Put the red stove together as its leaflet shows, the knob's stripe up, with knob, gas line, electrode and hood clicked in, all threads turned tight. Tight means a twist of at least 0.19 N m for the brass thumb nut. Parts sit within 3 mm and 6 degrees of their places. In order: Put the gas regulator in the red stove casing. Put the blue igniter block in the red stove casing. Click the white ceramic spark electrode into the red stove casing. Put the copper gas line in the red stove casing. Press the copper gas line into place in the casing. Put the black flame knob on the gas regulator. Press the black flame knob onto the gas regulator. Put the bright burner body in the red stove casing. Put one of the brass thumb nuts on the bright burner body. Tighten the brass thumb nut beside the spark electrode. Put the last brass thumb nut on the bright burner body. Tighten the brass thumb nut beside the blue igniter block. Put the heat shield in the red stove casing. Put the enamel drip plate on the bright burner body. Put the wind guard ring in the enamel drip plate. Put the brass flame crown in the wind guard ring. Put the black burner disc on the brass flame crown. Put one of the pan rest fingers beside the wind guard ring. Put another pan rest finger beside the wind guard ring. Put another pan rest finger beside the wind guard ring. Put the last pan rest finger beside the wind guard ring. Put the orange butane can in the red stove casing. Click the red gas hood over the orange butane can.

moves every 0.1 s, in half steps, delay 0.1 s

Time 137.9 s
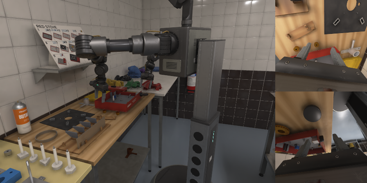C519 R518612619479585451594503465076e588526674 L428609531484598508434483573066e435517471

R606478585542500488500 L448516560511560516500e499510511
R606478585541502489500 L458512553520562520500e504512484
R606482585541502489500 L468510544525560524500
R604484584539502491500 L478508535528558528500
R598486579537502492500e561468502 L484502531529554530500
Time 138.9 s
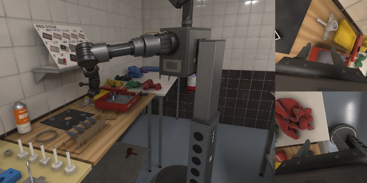C519 R564605656490599509593512466076e619511677 L413614552475578558534452580066e439528458

R524498518 L469502539509554541500
R508500508504500499500 L464504543503554543500e492506538
L459506548497554542500e488502555
L455508549493554541500
L455508547492550538500
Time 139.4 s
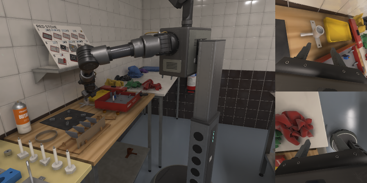C519 R568604660492598515593513466076e621511677 L405615562480568571580470552066e437530468

L458508543490546534500
L462508537489538528500
L468510534490532523500
L473516530493526519500
L482516524493518512500
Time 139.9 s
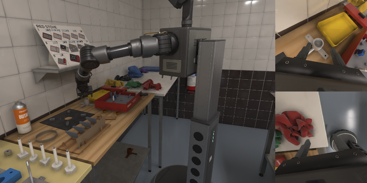C519 R568604660492598515593513466076e621511677 L395617572488570571598495521066e436531484

L489510513
L497502505499502502500
hold
hold
L499516504
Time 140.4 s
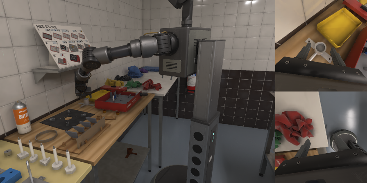C519 R568605660492598515593513466076e621511677 L393619575489571570599500515066e436532487

L496532509
L497540513500502500500
L497532513
L499526511
L500520506
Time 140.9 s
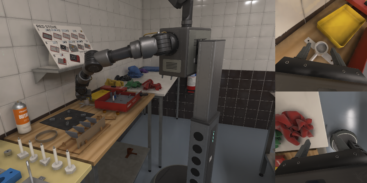C519 R568605660492598515593513466076e621511677 L393626577490571570599500514066e438539493

L499512504
hold
hold
hold
L499498498500500500460
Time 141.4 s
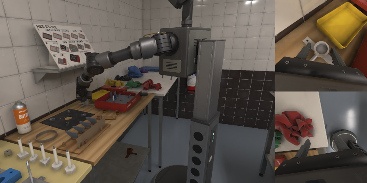C519 R568605660492598515593513466076e621511677 L393628578490571570599500515066e439541494

L499498498500500500460
L500500500500500500460
L500500500500500500460
L502500499500500500460
L502500499500500500490
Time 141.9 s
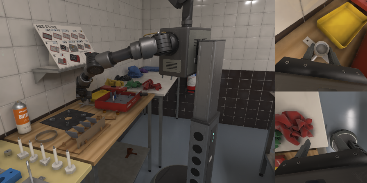C519 R568605660492598515593513466076e621511677 L393628578490571570599500515044e439541494

L502496499500500500490
L502476499502498499490
L508448500505494495500
L525424500512482484500
L546412500520472474500
L564408497527464464500e494464410
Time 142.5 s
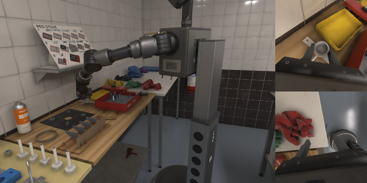C519 R568605660492599515593513466076e621511677 L396618578488568573597492523044e436533484

L572408499532460456500e501474411
L578414497533458452500
L581420499530458450500
L584424496528460449500
L588428495523462448500
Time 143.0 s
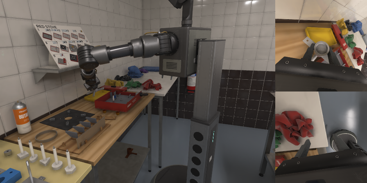C519 R568605660492598515593513466076e621511677 L414597577484553583573451546044e437529464

L593438491513462449500
L591452490500464452500e500470492
L582476490482468463500
L568500490467474478500
L553518490456480489500
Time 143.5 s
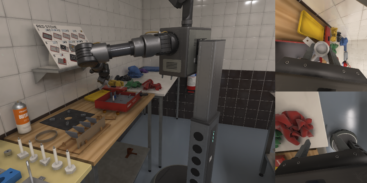C519 R568604660492598515593513466076e621511677 L435586575479559578533430563044e437522463

L540530487449484497500
L531538485443484503500
L529544484440482508500
L525546487442480514500e525448698
L525548487447476519500e547460705
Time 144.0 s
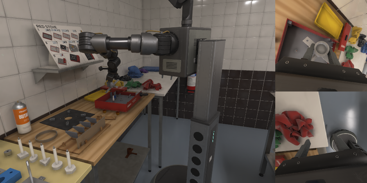C519 R568604660492598515593513466076e621511677 L445594571469585542521463590044e436509499

L526548489452470523500e571468709
L525544491460466527500e595480704
L524540496470466533500e611494689
L524538498478466535500e622510668
L522536498487470535500e621528639
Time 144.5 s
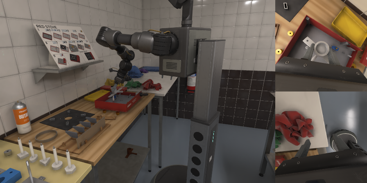C519 R568605660492598515593513466076e621511677 L451605569446584503500497600044e458506544

L520536499490472532500e613544612
L515538500495480526500e582552573
L508538500498488517500e553552544
L504528499e524536518
L500510500
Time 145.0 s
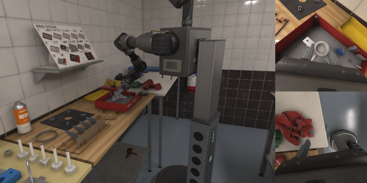C519 R568605660492598515593513466076e621511677 L455615569431571488483500598044e476516561

hold
hold
hold
L502500499
L504502499499498502500
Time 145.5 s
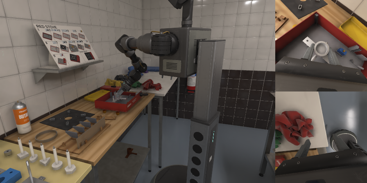C519 R568605660492598515593513466076e621511677 L455615570430571488483500598044e476517561

L504506499
L502510499
L500510500
L500512500
L502512499
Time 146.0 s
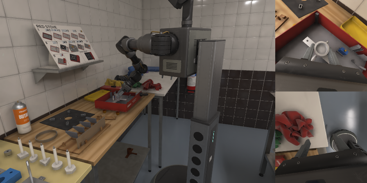C519 R568605660492598515593513466076e621511677 L455618570430570487482500598044e477519562

L501512498
L502498499
hold
hold
hold
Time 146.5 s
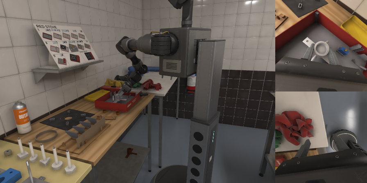C519 R568605660492599515593513466076e621511677 L455618570430570487482500598044e477520562

hold
hold
L499500498
L499502498
L499504496
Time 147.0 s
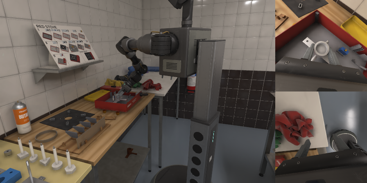C519 R568605660492598515593513466076e621511677 L455618569430570487482500598044e477520562

L500504494
L500504494
L497504497
L496504499
L496502501
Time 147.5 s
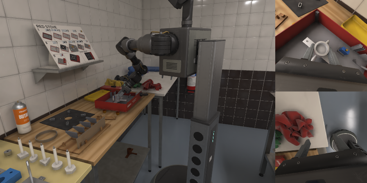C519 R568605660492598515593513466076e621511677 L455619569430570487482500598044e477521561

L497502503500500500500
L499504504
L501504504
L505502503
L506502498
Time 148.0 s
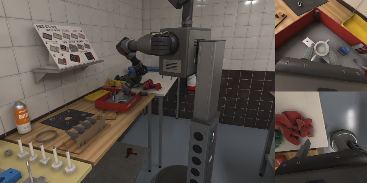C519 R568605660492598515593513466076e621511677 L455620570430570487482501598044e477521562

L505504496
L505504495
L504504493
L502504491
L498506492
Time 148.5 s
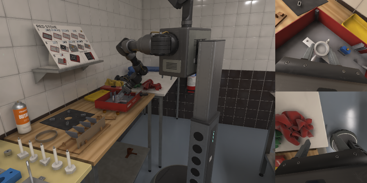C519 R568605660492598515593513466076e621511677 L456621569429570488483500599044e477522562

L496504495
L499504498
L500502500
hold
hold
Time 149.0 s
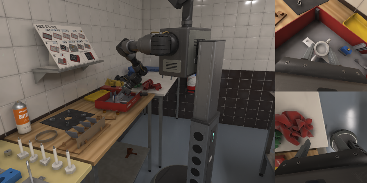C519 R568605660492598515593513466076e621511677 L455622569430570487482500598044e477523562

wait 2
L502500499
L502502499
L502506499501500498500
L500508500
hold
L500500500500500500500
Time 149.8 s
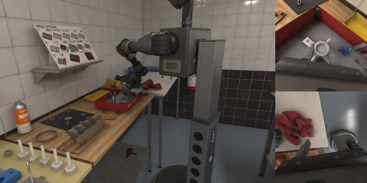C519 R568605660492598515593513466076e621511677 L456623569430570487482501598044e477524562

hold
hold
hold
hold
hold
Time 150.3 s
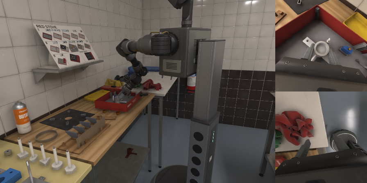C519 R568605660492598515593513466076e621511677 L456623569430570487483501598044e477524562

L499500498502500499510
L499500498502498499508
hold
hold
L500498500
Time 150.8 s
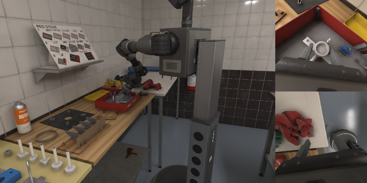C519 R568605660492598515593513466076e621511677 L456623569430571487482500598054e477524561

L507482502
L515460502e511462509
L513446488509494494500e498430499
L501440465522484488500e464412473
L479446437534470480500
